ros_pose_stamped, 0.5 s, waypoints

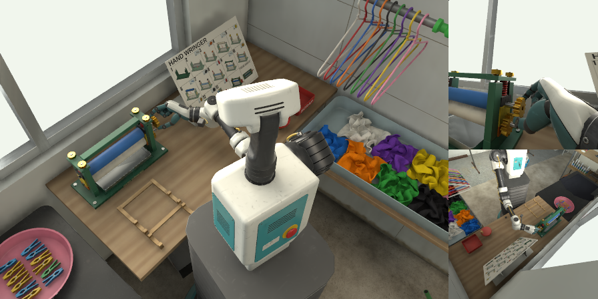R 646 -15 114, 26 84 -48, 69 18 70, 25, tips 15 18 124, 15 72 125, 6 45 62, -10 43 56, -22 42 51. Base. Camera -380 344 1255, 52 -34 -78, -55 -83 0
pose: {position: {x: 0.6462, y: -0.0147, z: 0.1142}, orientation: {x: -0.395, y: -0.764, z: -0.502, w: 0.088}}
gripper: {position: 0.0251}
thumb: {thumb_x: 0.0150, thumb_y: 0.0184, thumb_z: 0.1243}
index: {index_x: 0.0149, index_y: 0.0717, index_z: 0.1251}
middle: {middle_x: 0.0064, middle_y: 0.0452, middle_z: 0.0624}
ring: {ring_x: -0.0097, ring_y: 0.0432, ring_z: 0.0557}
little: {little_x: -0.0218, little_y: 0.0417, little_z: 0.0506}
base: {forward: 0.0000, left: 0.0000, turn_left: 0.000}

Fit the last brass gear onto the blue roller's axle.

pose: {position: {x: 0.6408, y: 0.0073, z: 0.1144}, orientation: {x: -0.387, y: -0.764, z: -0.510, w: 0.085}}
gripper: {position: 0.0096}
thumb: {thumb_x: 0.0170, thumb_y: 0.0386, thumb_z: 0.1202}
index: {index_x: 0.0175, index_y: 0.0535, index_z: 0.1210}
middle: {middle_x: 0.0065, middle_y: 0.0449, middle_z: 0.0626}
ring: {ring_x: -0.0098, ring_y: 0.0434, ring_z: 0.0556}
little: {little_x: -0.0212, little_y: 0.0409, little_z: 0.0513}
base: {forward: 0.0000, left: 0.0001, turn_left: 0.000}
